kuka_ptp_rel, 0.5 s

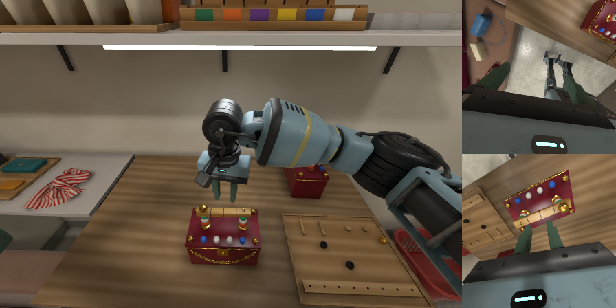R joints 103 17 -79 94 -93 100 95, 463 -33 1039, 0 0 -100, 31 95 0, 30. L joints 133 69 -75 130 -56 112 -111, 289 301 1205, 0 0 -100, 0 -100 0, 110. Torso joints 474. Base. Head -7 37. Camera 153 -10 1408, 79 -10 -60, -12 -99 0

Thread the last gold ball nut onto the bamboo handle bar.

R: PTP_REL {A1 -2.75, A2 17.17, A3 1.03, A4 12.20, A5 0.09, A6 -0.85, A7 -24.70}
